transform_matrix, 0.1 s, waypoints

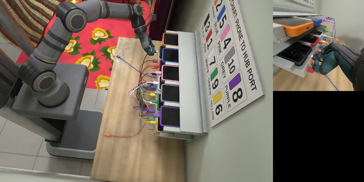R 518 266 148, 60 -5 -80, -5 -100 3, 3, tips 15 28 90, 15 48 92, 6 38 52. Base. Camera 459 -325 832, -1 46 -89, 99 10 4
matrix: 0.796 -0.049 0.604 0.518 -0.022 -0.998 -0.052 0.266 0.605 0.028 -0.795 0.148; gripper: 0.003; thumb: 0.015 0.028 0.090; index: 0.015 0.048 0.092; middle: 0.006 0.038 0.052
base: 0.000 0.000 0.000

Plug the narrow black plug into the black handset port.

matrix: 0.795 -0.046 0.605 0.525 -0.020 -0.999 -0.050 0.264 0.606 0.028 -0.795 0.145; gripper: 0.000; thumb: 0.016 0.035 0.087; index: 0.016 0.042 0.088; middle: 0.006 0.037 0.053
base: 0.001 0.000 0.000
